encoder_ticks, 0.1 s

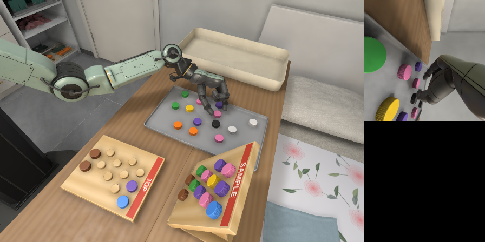R joints -48 40 59 -50 -59 -6, 718 443 38, 59 -54 -60, 69 72 3, 23, tips 19 27 149, 20 86 150, 8 52 89, -13 49 80. Torso joints 492. Base. Camera 768 -104 574, -21 61 -76, 92 39 5
1504,2506,2719,1483,1376,1978,23,19,27,149,20,86,150,8,52,89,-13,49,80,492,0,0,2048

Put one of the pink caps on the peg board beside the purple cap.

1506,2505,2715,1483,1385,1983,23,20,27,149,20,86,150,8,53,89,-13,49,79,492,0,0,2048
